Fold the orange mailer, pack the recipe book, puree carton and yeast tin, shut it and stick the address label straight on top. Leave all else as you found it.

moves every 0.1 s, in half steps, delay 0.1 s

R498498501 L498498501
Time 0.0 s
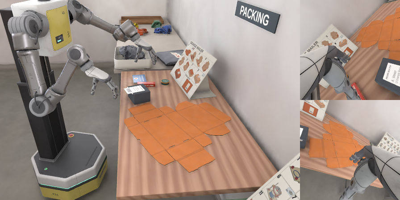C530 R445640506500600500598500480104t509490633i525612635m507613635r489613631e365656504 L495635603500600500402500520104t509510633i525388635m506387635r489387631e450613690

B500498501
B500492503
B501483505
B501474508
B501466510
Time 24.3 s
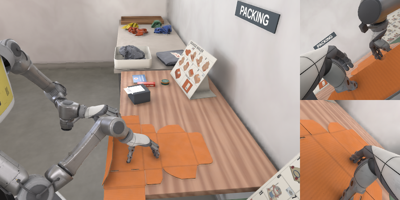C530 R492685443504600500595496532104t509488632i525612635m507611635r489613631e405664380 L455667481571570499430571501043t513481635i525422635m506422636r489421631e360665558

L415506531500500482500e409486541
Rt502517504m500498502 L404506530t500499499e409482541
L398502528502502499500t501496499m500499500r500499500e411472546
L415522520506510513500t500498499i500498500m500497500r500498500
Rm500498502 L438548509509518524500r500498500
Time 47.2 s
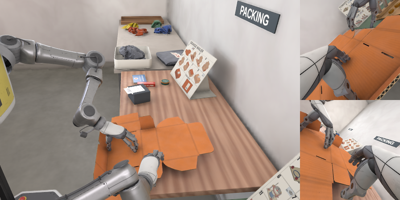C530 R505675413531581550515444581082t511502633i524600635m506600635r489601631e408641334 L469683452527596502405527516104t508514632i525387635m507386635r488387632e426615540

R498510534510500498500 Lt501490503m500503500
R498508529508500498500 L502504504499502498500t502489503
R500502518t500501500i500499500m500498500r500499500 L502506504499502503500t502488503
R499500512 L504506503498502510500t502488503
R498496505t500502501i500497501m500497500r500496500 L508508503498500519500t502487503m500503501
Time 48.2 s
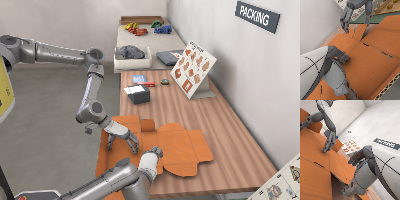C530 R504676420531579553513441580067t512511634i524593636m506597635r489594631e409644338 L470685452506600501401506516104t508512632i525387635m507387635r488387632e428608540

R498494510491496504500t499506500i500498500m500499500 L500526504500502509500t501492502
R501494515485490511500t499492500i500501500m500495500r500497500 L500526504t501493501
R503492521483486515500t499494500i501500500m500497500 Lt501494501m501502503
R502488523480484514500t500497500m500495500r500495500 Lt501495501
R501484526478484510500t500499500i500496500m500495500r500495500e547454520
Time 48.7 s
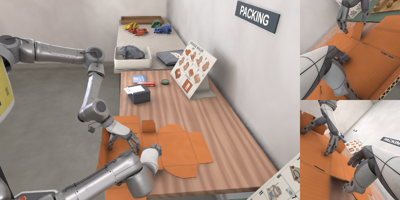C530 R503675423523585548510449586059t513515634i525588636m506591635r489591631e415639339 L471685452502600500401502516104t509511632i525387635m506388634r488387632e428607540

R498482529477484508500m500495500r500495500e547454524 Lm501502503
R499484531477486508500i500495500m500495500r500495500e545458530 Lm501501503
R499488536478490510500i500498500m500499500r500495500e540462534
R499492540480494509500t500507499i500496499m500499499r500494500 Lm501501503
R499496540482494509500t501515498i499493498m500498499r500496500 Lm501500503
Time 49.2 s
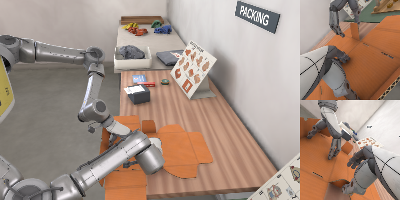C530 R503672429510594532503467594055t512512634i525583636m506585636r489584631e426628345 L471685452503600500401503516104t509512632i525387635m506388634r488387632e428608540

R499502540484494508500t501517498i499493498m500497499
R499508540485494509500t501518497i499492498m500496499 Lm501500503
R499516540488494508500t500509499i500498500m500498500 Lm501500503
R497526541492496506500t498499500i500503501m500501500
R498536538t499499501i501499501m500496501r500497500 Lm501499503
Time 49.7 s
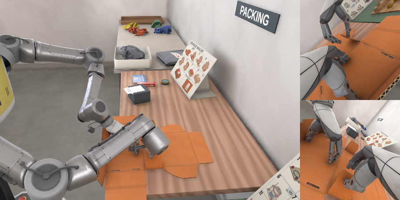C530 R502674439501598519499481598032t515529632i524573634m506581634r489580631e433623356 L471685452504600500401504516104t509512632i525387635m506388635r488387632e428608540

R498544534t499499500r500494500
R498538523t499502500i500496500r500497500
R498522510t500505500i500497500m500496500 Lm501498502
R502500499t500507499i500497499m500496499
R501490493t500508498m500496499 Lm501498501
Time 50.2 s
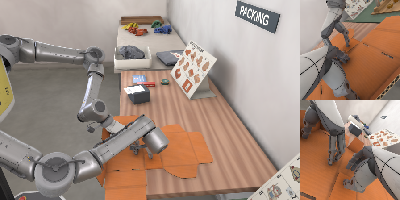C530 R501681446500599517499483598030t515527633i524571635m506576635r489576631e434626364 L471684452504600500401504516104t509511632i525387635m507388636r488387632e428608540

R504476485t499496501i500505501m500501500
R503464474t499492502m500502501
R504464465499500498500t498491502 Lm500497501
R503474459497500499500t499494501
R504488456493498499500t500502500i500498500m500497500r500497500e502480475
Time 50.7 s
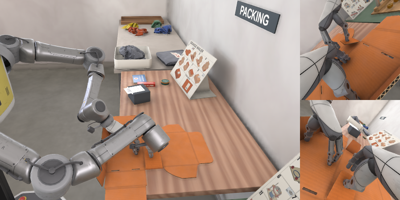C530 R502675441500599517499483599034t514526634i525575635m506576635r489576631e434624359 L471684452504600500401504516104t509511632i525387635m507388636r488387632e428608540

R504496456487496501500t501508499m500499500
R502498457485496501500t501513498i500495499m500498499r500495500 Lm501497501
R501500460483496501500t500501500i500499500m500499500r500499500
R502502466487496500500t500500501i500497500m500496500r500497500 L495516504
R503500483492498502500t500501501i500497501r500495500 L489496505
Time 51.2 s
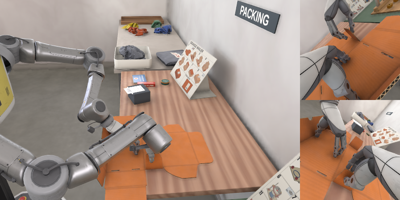C530 R502674430500600507496493600024t516533633i525572635m506574635r489572631e434619354 L471685452503600500401503516104t509511632i525387635m506388635r488387632e428608540

R500500496i500496500m500496500 L490486507502510508500
Rt501505500i500495500m500496500r500495500 L497486508503524505500t500500501e500468518
Rt501505500i500494500m500496500r500495500 L504490509502536504500t500503500m499502499e500464518
Rm500495500r500495500 L506494508501540502500m499502499e498468519
Rt501504500i500495500m500495500r500495500 L509498509503538501500t500502499e497474517
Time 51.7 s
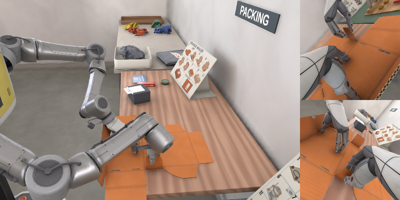C530 R503674427499600503496497600015t516535634i525566636m506567635r489565631e434618353 L470683454500600502405500530104t509508634i525387635m507385636r488387632e428602543

Rt501504500i500494500m500495500r500495500 L510500511503538501500t500501500m500501500e498472514
Rt501504500i500494500m500495500r500495500 L509500509502540499500e499472512
Rt501505500i500494500m500495500r500495500 L509498509502540499500e503468505
Rt500503500i500495500m500495500 L509498509502538499500e504468500
Rt500499500m500495500r500500499 L509498509502538499500e505462497
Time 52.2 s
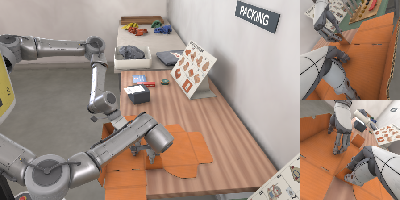C530 R503674427499600503496497600002t517540635i525558636m506560635r489558632e434618353 L473683456501600504421498561104t509510633i525387635m507387636r488387632e428595547

Rt501508497i499495498m500499499r500498499 L506500508502538499500
Rt502517494i498492496m500499498r500497499 L508500507502538499500
Rt503525490i498490495m500497497r500498499 L507514506500530500500
Rt502523491i498489495r500497499 L502542504501516502500
Rt502521492r500496498 L497550504
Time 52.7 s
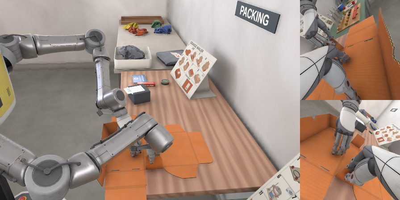C530 R502674427499600503495497600000t517542634i525556636m506558634r489558632e434618353 L476684458504600505445498583104t509510633i525387635m506387635r488387632e429586545

Rt502521492i497488495 L494548505
R503500501500500500500t502521492 Lm501498503
Rt502521492 Li500501500m501498503
Rt502521492 L494544505m501497503
Rt502521492 Lm501496504
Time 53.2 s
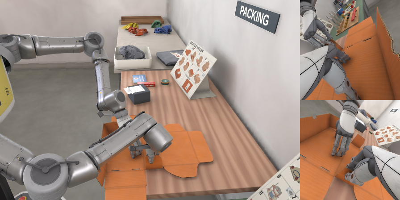C530 R502674427500600503495497600000t517542634i525556636m506557634r489558631e434618354 L476685457507600502447502585104t509511633i525387635m506390633r488387632e428590547

Rt502521492 Lm500495504
Rt502521492 Lm500494504
Rt502521492 Lt500498501m500494504
Rt502521492 Li500501500m500493504
Rt502521492 Lt500497501m500492504
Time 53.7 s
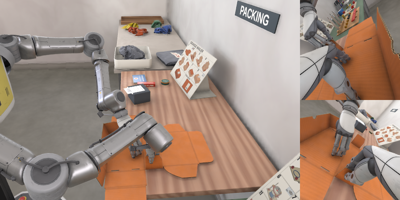C530 R502674427500600503495497600000t517542634i525556636m506557634r489558631e434618354 L476685457507600501447503585104t509511633i525388634m507390634r488387632e428591547

R500500500t502521492 Li500500501
R494496501t502521492
R485494501t502521492 Li500499500m500491502
R475492498t502521492m500497499
R466490498t502521491 Lm499490501
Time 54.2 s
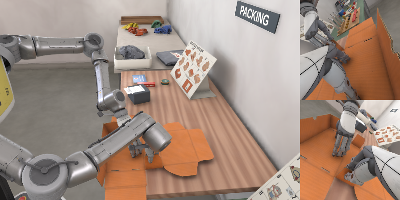C530 R501673428500600503495497600000t517542634i525556636m506557634r489557631e434618352 L476685458508600500447504585104t509510633i525388635m507390636r488387632e428592548

R459494497501500502500t502522491r500498499
R454498497502500499500t502522491r500499500 Lm499489501
R454500495500500496500t502523491
R454504495501502493500t502523491m500499500 Lm498488501
R454510497502506490500t502523491e471508458
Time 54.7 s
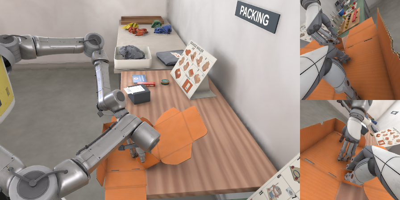C530 R493672427505600503495497600000t517541635i525555635m507556634r489557630e429620344 L476685458508600500447504584104t509510633i525387635m507390636r488387632e428592548

R455516499501510488500t502523491e468514460 Lm498487500
R459524502501512488500t502523491
R464530504501512488500t502523491 Lm498486500
R472536502500510491500t502523491 Lt500498501
R478542501500508496500t502522491 Lm498486500
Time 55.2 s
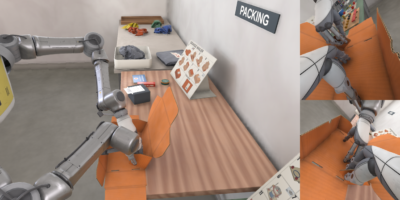C530 R485676427518598503502497600000t517542635i525555635m507557634r489557630e421625335 L476685458508600501447504585104t509510633i525387635m507389635r488387632e428591548

R487542500t502522491
R494538501501502502500t502522491 Lm498486499
R499528498t502521491i497486494r500498499
Rt502520492 Lt500499500m498486499
R503516496t502520492 Lm498486500
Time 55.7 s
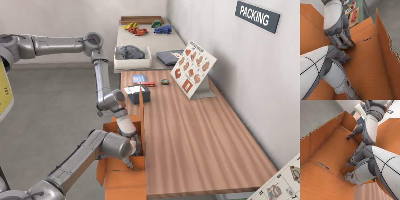C530 R482682428523597502505496600000t517543634i526557636m507557634r489557630e417630334 L476685458507600501447503585104t509509633i525387635m506388635r488387632e428591547

Rt502520492r500499500
Rt502520492
R500520496497500499500t502520492i495485493 Lt500499500m499486500
R500526496495500494500t502520492 L495540503
R497532495492502488500t502520492 L491516509
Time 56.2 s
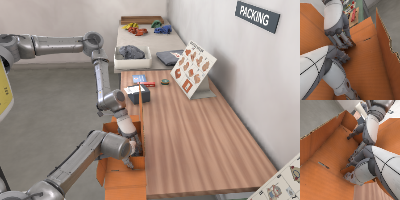C530 R482682428525597502505497600000t517543634i525557636m507557634r489557630e417630334 L476685458507600501447503585104t509510633i525387635m506388635r488387632e428591547

R497538493491502485500t502520492i498487495m499496499r500499500 L486484513507496510500t500498500i500502500m499488500r500501500
R497542493490500487500t502520492 L481450502503494505500t500499500i500502501m500493500
R496544491491500491500t502520492 L478420491497492499500t500498501i500503501m501507501
R498544490494502496500t502520492 L480422485490488494500t500498501i500503501m501510501r500503500
Rt502520492e489518505 L491438486485484492500t500497500m501511500r500501500e478510537
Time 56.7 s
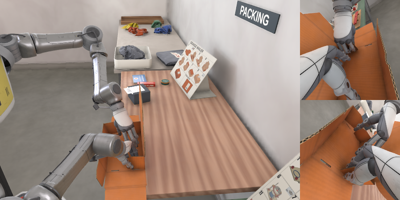C530 R482682428539592496506502600000t517544634i526557636m506557634r489557631e414634333 L471673458506600501444503583104t509507634i525390636m506380636r488388632e427584551

Rt502520492 L499448487481484491500i500503500m501510500r500504500e477530535
Rt502520492 L502450486480484490500t500497500i500504500r500504500e476536533
Rt502520492 L502450486479484488500t500498500m500504500e475542532
Rt502520492 L501450488481482487500t501496500i500503499m500504499r500504500
Rt502520492 L500450487481482487500i500503500m500504500r500504500
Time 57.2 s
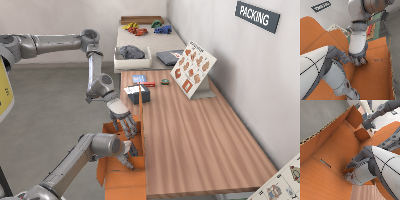C530 R482682428539592496506502600000t517543634i525557636m506557634r489557631e413635334 L471658454518597484433524570091t510502634i525396636m507393635r488394632e420592561

Rt502520492 L500450487479482488500t501496500i500504500m500505500r500504500
Rt502520492 L502450486479484488500t501496500i500504500m500505500r500504500
Rt502520492 L503450488481484487500t501496500i500504500m500505500r500504500
Rt502520492 L514452487481484487500t501496500i500504500m500505500r500504500
Rt502520492 L526460490481486489500i500501500m500501500r500503500e496524497
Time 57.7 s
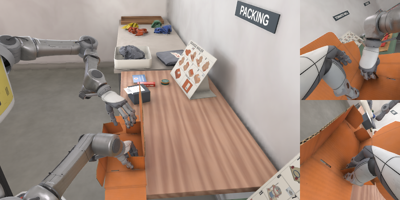C530 R482682428539592496506502600000t517543633i525556636m506557634r489557631e413635334 L471645451530591473428541556079t511496634i525402636m507400635r489400632e416600564

Rt502520492 L549478497489490494500t500490500i500505500m500502500r500502500e505510491
Rt502520492 L567492502496496497500t500499500i500501500m500502500e511498486
Rt502520492 L577500504t500502500e516494482
Rt502520492 L575502505e516492482
Rt502520493 L564502505
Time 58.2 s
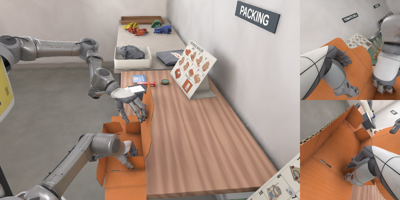C530 R482682428539592496506502600000t517543633i525556636m506556634r489557631e413635334 L485641450535588469427547549073t511493634i525404636m507403635r489405632e418602561

Rt502520493 L546500503
Rt502520492 L504502500r499496500
Rt502520492 L461502496
Rt502520492 L420502494r499496500
Rt502520492 L399504497t500499500m500501500r500499500e473520528
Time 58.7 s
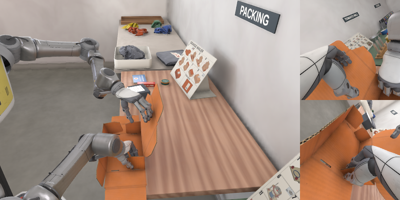C530 R482682428539592496506502600000t517543633i525556636m506556633r489557630e413635334 L487641451536588469427547549075t511495634i525404636m507403635r489402631e418601560

Rt502520492 L404514525497496493500r500501500e452534544
Rt502520492 L422522559494492487500t500498500i500501500m500502500
Rt502520493 L442530587491490482500t500496500m500501500r500503500
Rt502520493 L455534601492488479500t500490500i500505500m500502500r500503500
Rt502520493 L462538606492486477500t500499500i500502500e370562568
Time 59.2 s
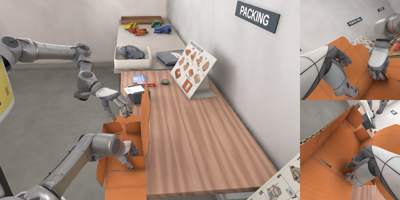C530 R482682428539592496506502600000t517543633i525556636m506556633r489557630e413635334 L467644464547582467429557542071t512492634i525405636m507405635r489404631e403612573

Rt502521492 L463538604491486476500t500495500i500503500m500503500r500502500e366554558
Rt502521492 L462542602491486476500t500503500i501500500m500502500e359554548
Rt502521492 L461548600491486476500t500501500i500501500e355556535
Rt502521492 L455558592493486477500m500501500r500502500e356556519
Rt502521492 L451570583493486477500t500499500i500501500m500502500e367550507
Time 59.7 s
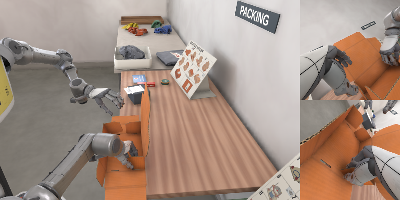C530 R482682428539592496506502600000t517543634i525556636m506556633r489557630e413635334 L458654490567567468439574528066t512489634i525408636m506407635r489406631e369626587

Rt502521492 L447580576492486477500t500496500i500501500m500501500r500502500e391532503
Rt502521492 L447584571492486477500t500491500i500504500m500502500r500503500e419516503
Rt502521492 L452588567492488477500t500499500i500500499m500501500r500502500
Rt502521492 L462592560492488477500t500495500i500504500m500503500r500502500
Rt502521492 L478584542493490481500t499503500i500501500m500502500
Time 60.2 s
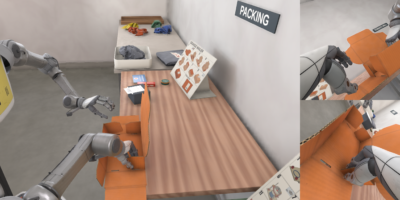C530 R482682428539592496506502600000t517543634i525556636m506556633r489557630e413635334 L445673510583549473453587516058t513485634i525410635m506409635r489410631e344634588

Rt502521492 L491570524495492485500i500501500
Rt502521492 L502542508i500499500
Rt502521492
Rt502521492
Rt502521492
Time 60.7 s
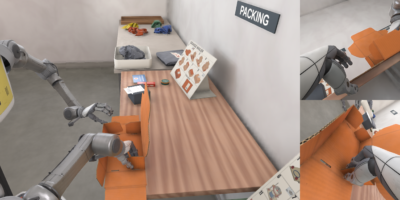C530 R482682428539592495506502600000t517543634i525556636m506556633r489557630e413635334 L443684515588540475461591511059t512487634i525411635m506411636r489410631e342641584

Rt502521492
Rt502521492
Rt502521492 L504502498
Rt502521492 L506502499
Rt502521492
Rt502521492
Rt502521492
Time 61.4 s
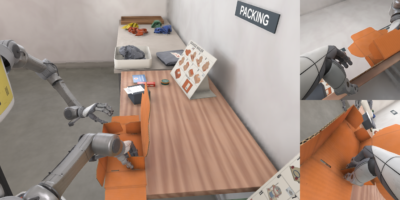C530 R482682428539592495506502600000t517543634i525556636m506556633r489557630e413635334 L444684515588541475461591511059t512487634i525411635m506411636r489410631e343641584

Rt502521492
Rt503530486i496482491m500494497r500498499 L510502498
R499546489t506541477i494476487m500490495r500496498 L524504500
Rt506542476i495475486 L543504502
R501546488t506541476i498474487 L560504505
Rt506541476i495475487 L560488505501500502500t500501500i500499500m500499500r500499500
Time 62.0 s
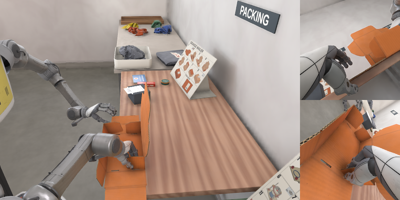C530 R482683428539592495506502600000t517544633i525556635m506556633r489556630e413635334 L449685515588541475461591511059t512487634i525411635m506411636r489410631e345642583

Rt506541476 L541452503501498506500
Rt506541476 L522422499501498511500t500502500i500498500m500498500r500498500
Rt506541476 L512412488502498514500t500502500
Rt506541476 L513412476501500515500t500502500i500498500m500497500r500498500
Rt506541476 L514414465501500515500t500501500m500498500
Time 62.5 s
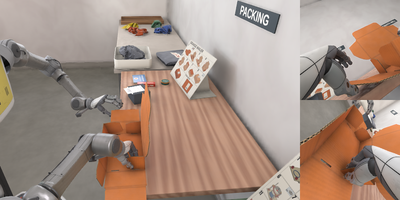C530 R482682428539592496506502600000t517544633i525556635m507556633r489556630e413635334 L457668514584549477452587511066t512491634i525409635m506409635r489408631e348636587

Rt506541476 L515418453499496516500t500502500i500497500m500497500r500497500e511506495
Rt506541476 L517426443497488517500e530526479
Rt506541476 L522436439492478517500t500501500i500496500m500497500r500496500e553540466
Rt506541476 L521450437489470519500e573556448
Rt506541476 L520462433487468519500t500501500i500497500m500496500r500497500e585568427
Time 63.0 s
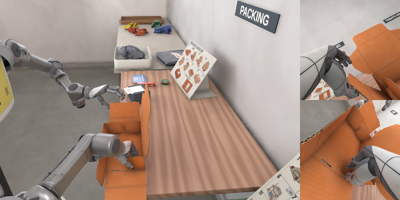C530 R482683428539592495506502600000t517543633i525556635m507556633r489556630e413635334 L461650501578560484439579499075t511496634i525405635m506405635r489404631e357642581

Rt506541476 L518474430487466519500i500498500r500498500e587578404
Rt506541476 L517488437486470518500i500497500m500497500r500497500e576572398
Rt506541476 L511510453488478517500t500499501e548554418
Rt506541476 L504534476489486519500e517534452
Rt506541476 L500552496491496518500m500499500e491516486
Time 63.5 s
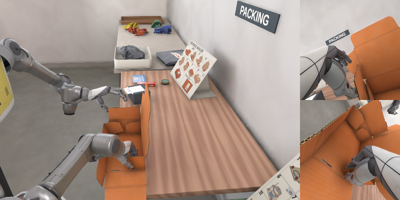C530 R482683428539592496506502600000t517544633i525556635m507556633r489556630e413635334 L463648489571570492430568478078t511496634i525401635m506402635r489401632e371656563

Rt506541476 L497560504493506512500t499503500i500499500m500499500r500499500e471502514
Rt506541476 L495552503495518498500t499506499
Rt506541476 L492544497495526489500t499509499i500498500m500498500r500498500
Rt506541476 L489542492497528484500t498512499
Rt506541476 L489544492497524488500t497518499
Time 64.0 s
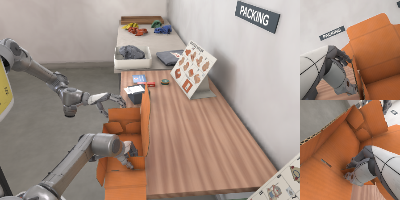C530 R482683428539592495506502600000t517543633i525556635m507556633r489556630e413635334 L460658489568571480427566484068t513485634i525400635m507400635r489399632e364655567

Rt506541476 L486540489499512498500t496528498i500497500m500497500r500497500
Rt506542476 L481534489501500506500t495530498i500503500m500503500r500503500
Rt506542476 L478530486502494510500t493542496i500501500m500500499r500500499e490514489
Rt506542476 L474526483502490510500t493543497i500509500m500506500r500506500e493520481
Rt506541476 L477524480501484511500t492552495i500504500m500501500r500501500e499534465
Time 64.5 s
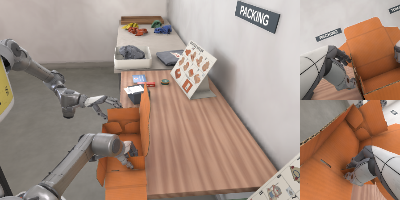C530 R482683428539592496506502600000t517544633i525556635m507556633r489557630e413635334 L454661488567571478426566487054t515471633i525400635m507400635r488400631e358654570

Rt506541476 L482526475501478511500t492555493i500504500m500502500r500502500
Rt506541476 L491526471501470511500t491558492i500496500m500496500r500496500
Rt506542476 L499528470502472508500t492554493i500499500m500501500r500501500
Rt506542476 L505530469502482504500t492555492i500496500m500498500r500498500
Rt506542476 L511530471501492497500m500498500r500498500
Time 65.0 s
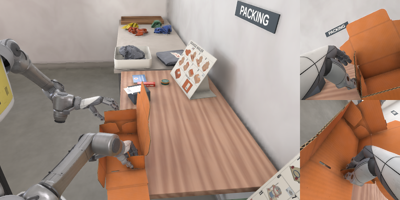C530 R481683428539592495506503600000t517543633i525555635m507556633r489558630e413635334 L452661487567574492427562472053t515471634i525402635m507401635r488400631e360664558

Rt506542476 L515530471501496493500t492556492i500494500m500494500r500494500
Rt506542476 L517530470499496494500
Rt506542476 L517532470499498498500t492553492
Rt506542476 Le506508484
Rt506542476 Lt492552492
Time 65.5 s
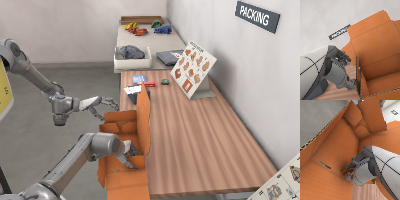C530 R481682428540592495506503600000t517543633i525555635m507556633r489558630e413635334 L452660486571571496431567473061t515473635i525396635m507396635r488395631e361666555

Rt506542476 Lt492551492
Rt506542476 L519534471494496501500t493549493i500503500m500503500r500503500
Rt506542476 L523534469494496496500t493548493
Rt506542476 L526534466499500498500t495532498
Rt506542476 L526536470508512507500t495533498i500501500m500502500r500502500
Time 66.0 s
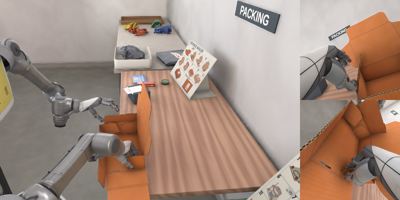C530 R481682428540592495506502600000t517543633i525555635m507557633r489558631e413635334 L452660484572570497432568473061t514475634i525398635m507398635r488397631e362666554

Rt506542476 L526538470511524515500t494536497i500502500m500502500r500502500
Rt506542476 L525538468512530516500t494540496e527468534
Rt506542476 L525540468512530516500r500502500e532464531
Rt506542475 L525542468510526522500m500501500r500501500e537468522
Rt506542475 L523546469511520528500t494536497i500501500r500501500e541472512
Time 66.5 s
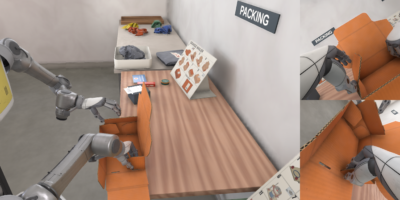C530 R482683427540592495506503600000t517543634i525555635m507556633r489557630e413635333 L455661481558581493419558502060t514477631i525400635m507400635r489400631e373655563

Rt506542475 L524548471512518530500t494535498m500501500e546474503
Rt506543475 L523548474510518531500t495534499e541474503
R499546494t506543476 L521548479506518528500t495531500e532474507
Rt506543476 L519548484504520522500t495531500i501498500m500498500r500498500e518472516
Rt506542476 L516546492500522518500t495530500i501495500m500497500r500497500e502470528
